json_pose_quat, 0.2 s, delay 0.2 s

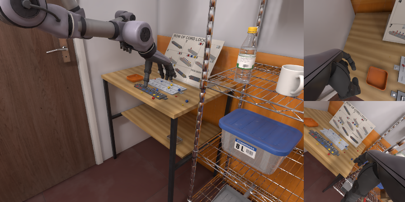R 166 -270 986, 0 1 -100, 100 0 0, 96, tips 15 -12 123, 26 105 124, 5 106 125, -16 106 122, -40 102 103. L 466 234 967, -35 -37 -86, -65 -57 51, 9, tips 15 -29 108, 22 -64 109, 5 -44 74, -11 -40 66, -27 -37 59. Base. Camera -394 -761 1273, 66 60 -45, 67 -74 -1
{"right": {"position": [0.166, -0.270, 0.986], "rotation": [0.002, -0.707, -0.707, -0.003], "gripper": 0.096, "thumb": [0.015, -0.012, 0.123], "index": [0.026, 0.105, 0.124], "middle": [0.005, 0.106, 0.125], "ring": [-0.016, 0.106, 0.122], "little": [-0.040, 0.102, 0.103]}, "left": {"position": [0.466, 0.234, 0.967], "rotation": [0.248, 0.882, -0.391, -0.087], "gripper": 0.009, "thumb": [0.015, -0.029, 0.108], "index": [0.022, -0.064, 0.109], "middle": [0.005, -0.044, 0.074], "ring": [-0.011, -0.040, 0.066], "little": [-0.027, -0.037, 0.059]}, "base": [0.000, 0.000, 0.000]}

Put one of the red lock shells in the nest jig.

{"left": {"position": [0.455, 0.237, 0.968], "rotation": [0.270, 0.929, -0.245, -0.065], "thumb": [0.015, -0.030, 0.108], "index": [0.022, -0.064, 0.110], "middle": [0.005, -0.044, 0.075], "ring": [-0.011, -0.040, 0.067]}}
